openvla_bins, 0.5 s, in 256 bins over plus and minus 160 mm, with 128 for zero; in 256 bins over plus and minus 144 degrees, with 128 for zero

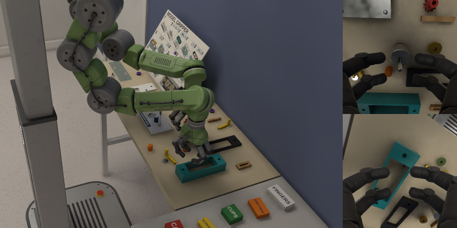R 68 153 1407, -8 79 60, -82 -39 41, 28, tips 18 -21 131, 18 22 131, -18 22 131, -18 -22 131. L 61 50 1564, -8 79 60, 90 -20 38, 40, tips 18 28 131, 18 -28 130, -18 -28 130, -18 28 130. Base. Camera 1050, 8 -79 -60

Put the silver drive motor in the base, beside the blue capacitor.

128 128 128 128 128 128 56 128 128 128 128 128 128 128 128 128 128 128 128 125 155 148 128 128 128 73 128 126 128 128 130 128 128 130 128 128 127 128 128 128 128
